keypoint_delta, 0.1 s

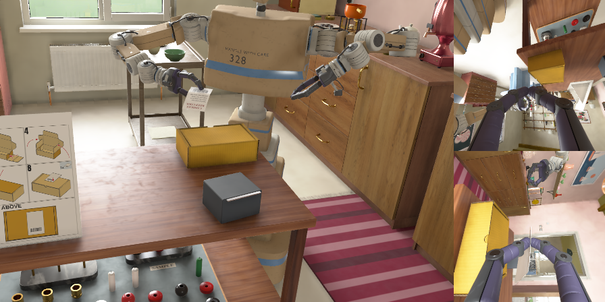R -59 510 1491, 83 5 -55, -3 -99 -13, 0, tips 0 -4 145, 0 7 145. L 263 507 1474, -77 64 1, -2 0 -100, 0, tips 0 6 145, 0 -8 146. Base. Camera 1497, 3 44 90, 100 -6 0

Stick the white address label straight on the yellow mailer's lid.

R499500501t500518490i500474485 L499499501500501500500501500t500497499i500504498 B516443559
